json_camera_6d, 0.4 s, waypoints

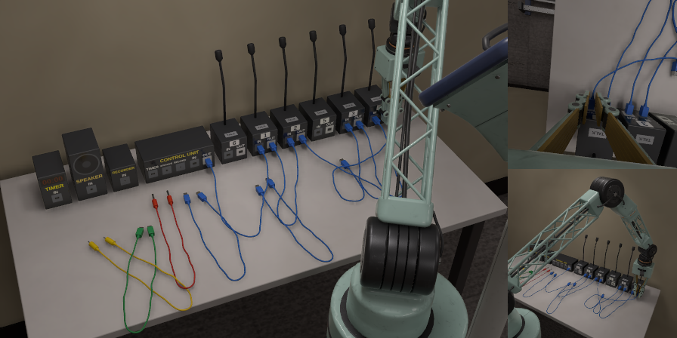R 426 -167 2133, 0 76 65, -92 25 -29, 14. Base. Camera 1317, 0 -76 -65
{"arm": {"position": [0.426, -0.167, 2.133], "rotation": [0.383, 0.603, -0.700, -0.924, 0.247, -0.292], "gripper": 0.014}, "base": [0.000, 0.000, 0.000]}

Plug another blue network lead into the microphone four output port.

{"arm": {"position": [0.426, -0.166, 2.132], "rotation": [0.382, 0.604, -0.699, -0.924, 0.247, -0.292], "gripper": 0.031}, "base": [0.000, 0.000, 0.000]}
